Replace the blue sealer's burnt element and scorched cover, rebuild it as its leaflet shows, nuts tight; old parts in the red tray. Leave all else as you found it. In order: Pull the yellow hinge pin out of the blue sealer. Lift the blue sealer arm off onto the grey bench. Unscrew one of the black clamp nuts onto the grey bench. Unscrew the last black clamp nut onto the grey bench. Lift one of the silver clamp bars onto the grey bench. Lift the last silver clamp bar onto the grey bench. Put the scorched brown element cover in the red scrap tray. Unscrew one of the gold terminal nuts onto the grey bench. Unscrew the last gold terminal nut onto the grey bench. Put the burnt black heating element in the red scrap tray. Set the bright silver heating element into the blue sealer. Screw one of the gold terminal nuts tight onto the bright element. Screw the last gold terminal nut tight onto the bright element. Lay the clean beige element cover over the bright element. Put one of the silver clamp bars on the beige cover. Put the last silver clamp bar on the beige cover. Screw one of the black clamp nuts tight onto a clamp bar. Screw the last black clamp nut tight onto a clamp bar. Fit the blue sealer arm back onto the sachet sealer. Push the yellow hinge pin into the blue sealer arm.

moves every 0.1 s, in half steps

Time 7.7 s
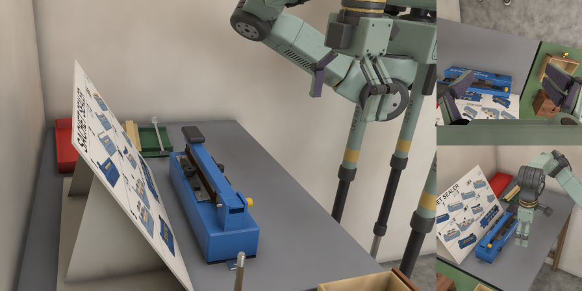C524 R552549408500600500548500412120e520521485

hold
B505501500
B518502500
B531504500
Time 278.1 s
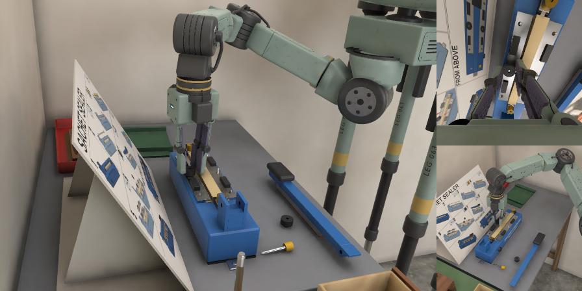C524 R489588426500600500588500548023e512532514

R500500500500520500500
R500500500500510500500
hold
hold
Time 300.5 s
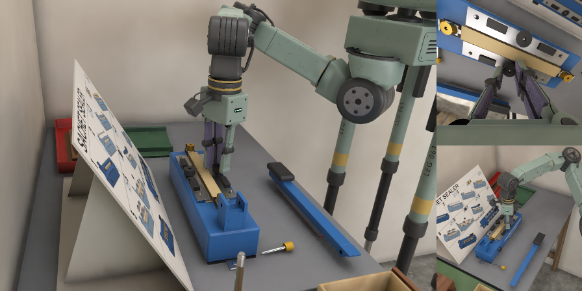C524 R504588431500600500436500577022e516532520

R497498500501618501500e497506500
R499498501501620501500e503494500
R499498501501618501500e500500500
R499498501501618501500e501492499
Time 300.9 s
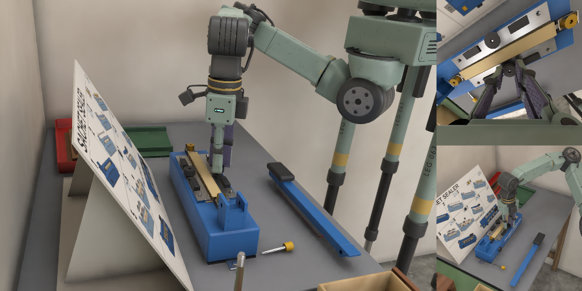C524 R503588431500600500517500599022e516532520

R499498501501622501500e499500499
R499498501503618500500e503490500
R499498501501620499500
R499498501500610500500e507484499
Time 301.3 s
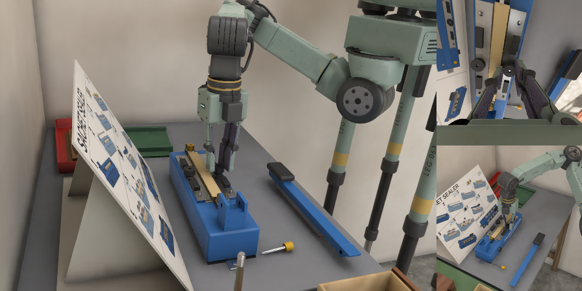C524 R503588431500600500588500548023e517528520

R500498500501568501500e496508498
R500498500500526500500
hold
R500498500500500500500
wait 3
R500496500
hold
hold
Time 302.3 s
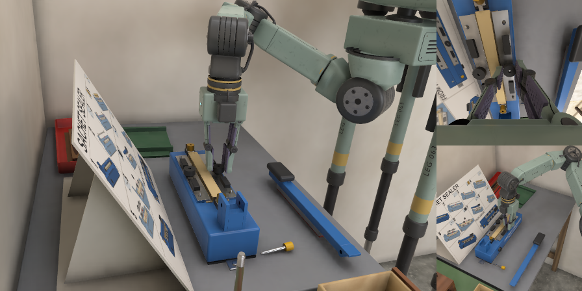C524 R503588431500600500598500519022e517529520

R500496500500454500510
R500496500500408500506
R501498501500390500500
R500502500500390500500e482546495
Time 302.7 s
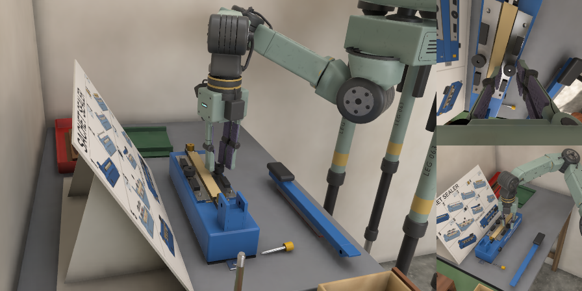C524 R503588431500600500581500558029e514535520

R500502500500386500500
R500500500500388500500
R501500501500388500500e497506497
R500500500500386500500
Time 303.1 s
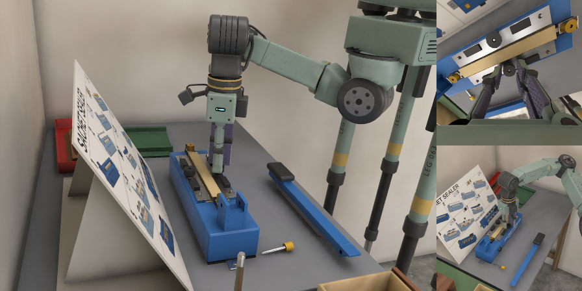C524 R503588431500600500501500600029e512542520

R500500500500388500500e501492499
R500500500500388500500
R500500500500390500500e501496501
R501500499499390499500e501498501
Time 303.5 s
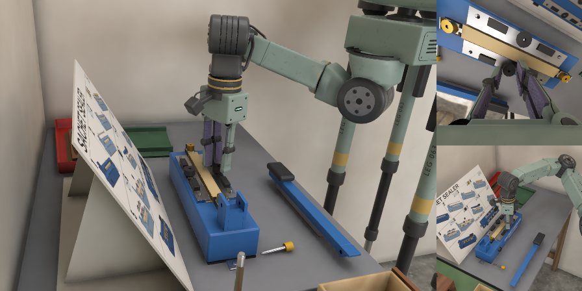C524 R503588431500600500427500568029e512542519

R500500500500390500500e500502503
R500500500500390500500e501496501
R500500500500386500500
R500498500500386500500e501496501
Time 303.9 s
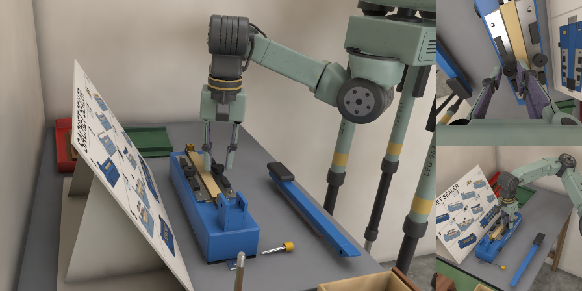C524 R503588431500600500400500492029e511542519

R500500500499388499500e501498501
R499500501500388500500e501496501
R500500500500388500500e500500500
R500500500500390500500e499504499
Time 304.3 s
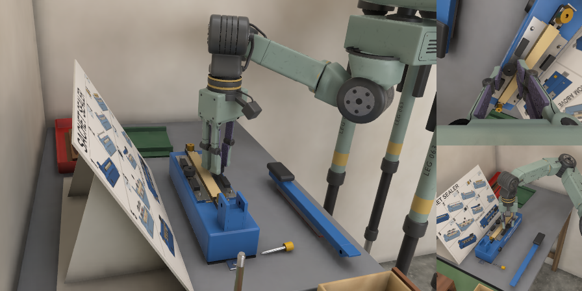C524 R503588431500600500438500422029e512541520

R500500500500388500500e500498497
R500500500500386500500e497506497
R500500500500386500500e501496501
R500500500499388499500e501496499
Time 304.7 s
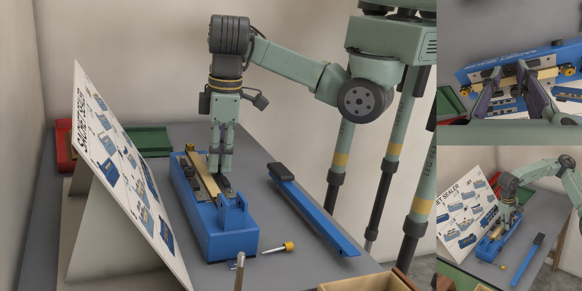C524 R503588431500600500517500401029e512542519

R500498500500390500500e504488502
R500500500500398500500e500500500
R500500500500434500500
R500500500
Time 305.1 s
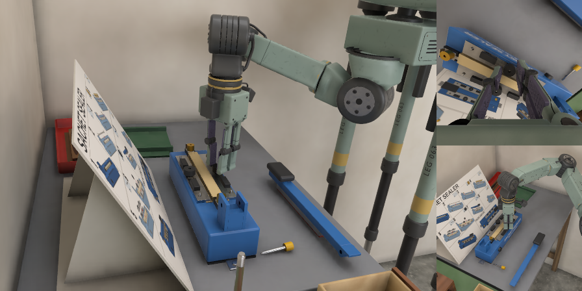C524 R503588431500600500575500434029e512542520

R500500500500496500500
hold
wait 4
R500502500
hold
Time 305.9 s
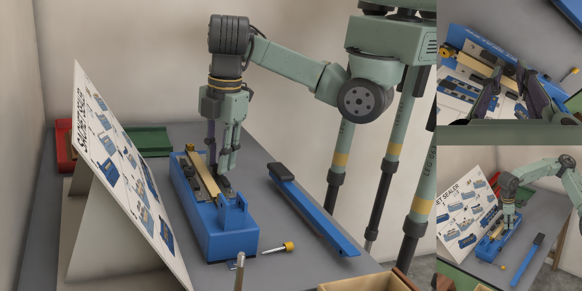C524 R503588431500600500576500435029e512542519

hold
hold
R500500500500550500489
R500500500500600500500e515458505
